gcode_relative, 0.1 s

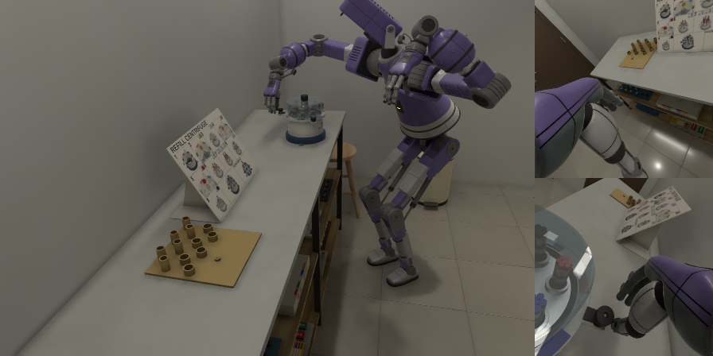R 539 -274 144, 0 0 -100, 68 73 0, 27, tips 15 26 124, 23 68 125, 6 68 125, -10 40 65. L 330 400 340, 0 0 -100, -92 -39 0, 96, tips 15 12 123, 21 -106 124, 4 -106 125, -13 -107 122. Base. Camera 1119 1519 731, -25 -86 -45, -95 31 -7

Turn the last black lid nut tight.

T1 G91 G1 X-2.8 Y2.2 Z0.0 A0.0 B0.0 C0.0 S27.0
